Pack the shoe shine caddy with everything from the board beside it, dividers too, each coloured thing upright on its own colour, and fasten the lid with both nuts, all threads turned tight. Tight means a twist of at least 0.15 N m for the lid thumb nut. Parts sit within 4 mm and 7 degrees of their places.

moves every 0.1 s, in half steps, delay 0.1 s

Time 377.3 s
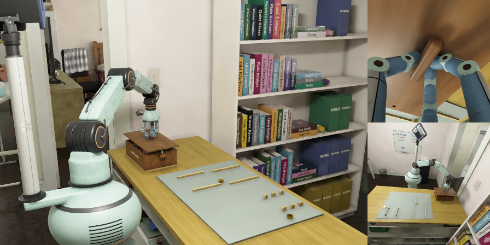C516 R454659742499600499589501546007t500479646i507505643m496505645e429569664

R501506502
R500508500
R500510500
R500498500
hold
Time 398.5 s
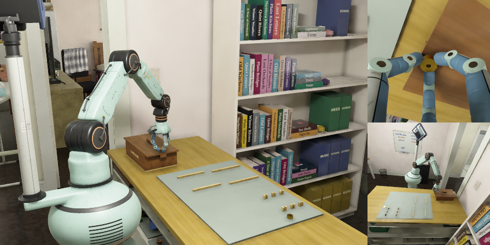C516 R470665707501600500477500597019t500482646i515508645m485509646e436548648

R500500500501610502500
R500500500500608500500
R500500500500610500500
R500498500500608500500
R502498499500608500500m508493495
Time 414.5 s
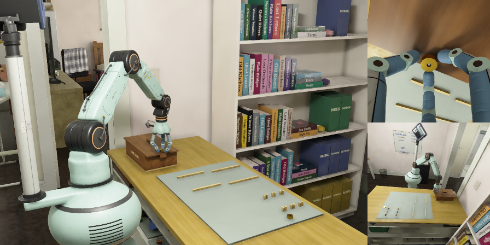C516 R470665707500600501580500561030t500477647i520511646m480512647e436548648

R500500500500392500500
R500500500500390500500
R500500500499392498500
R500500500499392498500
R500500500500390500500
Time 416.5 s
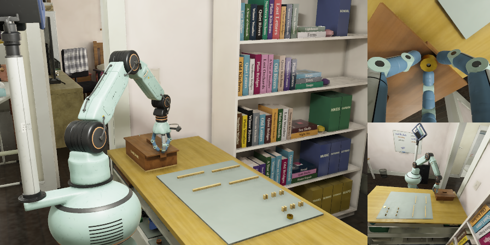C516 R470665707500600500428500431027t500479647i518511646m482510647e436548648

R500500500500516500500
R500500500500552500500t500506500i496498501m505497500
R499500498500588500500t500500499m501499499
R499500498500604500500t500504498i495497497m505496497
R500502500500608500500t500508496i491495495m509494495
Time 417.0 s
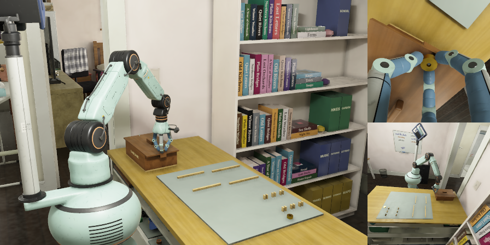C516 R470665707500600500404500472021t500482647i516509648m484509648e436548648

R500500500500608500500t500511495i489494493m513493493
R500500500500608500500m512493494
R500500500500608500500i490494495
R500498500500610500500m511492494
R500498500500608500500
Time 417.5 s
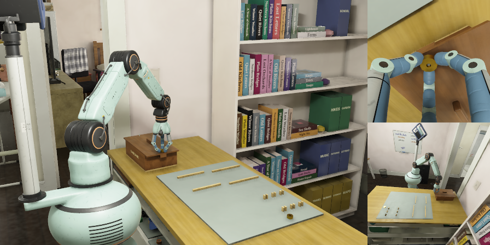C516 R470665707500600500432500573019t500483646i515509646m485509647e436548648

R500498500500610500500
R500498500500610500500
R500498500502608499500
R500498500502610499500
R500498500500610500500
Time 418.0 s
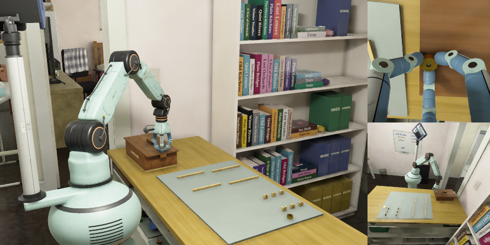C516 R470665707501600501528499596019t500483646i515509646m485509647e436548648

R500498500501610502500
R500498500500608500500
R500498500500608500500
R500498500500608500500m510491494
R500498500500608500500
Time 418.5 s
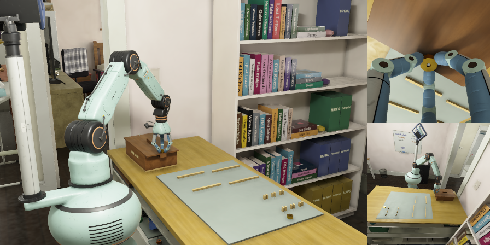C516 R470665707500600500593500536019t500483647i515509646m485509647e436548648

R500498500500608500500
R500498500502608499500
R499498498502610499500
R500498500500608500500
R500498500500610500500
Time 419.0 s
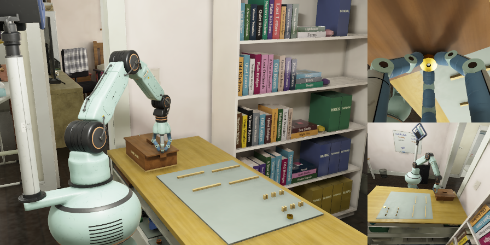C516 R470665707500600501579500439019t500483647i515509647m485509647e436548648

R500498500500608500500
R500498500500608500500t500507497i493495496m508493496
R500498500500608500500t500502499i497498499m503498499
R500498500500600500500t500499500i501501500m499501500
R500498500500560500500t500497500i503502500m497501500
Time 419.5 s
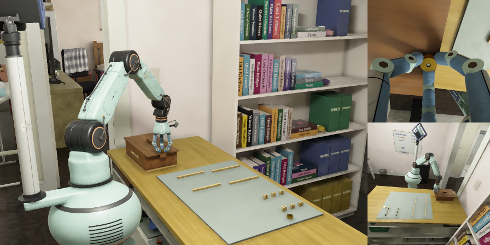C516 R470665707500600500483501402021t500482647i516509647m484510647e436548648

R500500500500510500500t500495500i504503500m495502500
R500500500500452500500t500495500i504502500
R500500500500412500500
R500500500500394500500t500499500
R499500498500390500500
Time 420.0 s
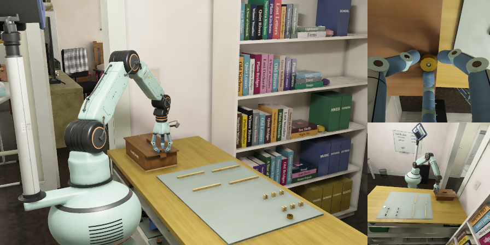C516 R470665707500600501528500404031t500476647i520512647m480512647e436548648

R499500498500392500500
R500500500500390500500
R501500502500390500500
R500500500500392500500
R500500500500392500500
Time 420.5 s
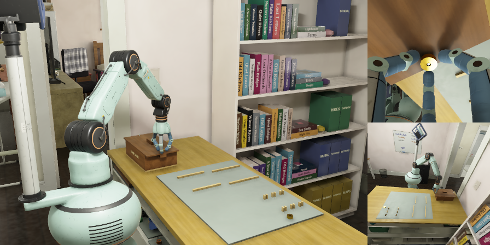C516 R470665707500600501596500474031t500477647i521512647m480512647e436548648

R500500500500390500500
R500500500500392500500
R500500500500392500500
R500500500500392500500
R500500500500392500500
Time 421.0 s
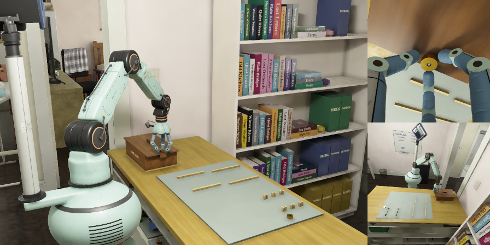C516 R470665707500600501573499569031t500477647i521512647m480512647e436548648

R500500500500392500500
R500500500500390500500
R500500500500390500500
R500500500499392498500
R500500500499392498500
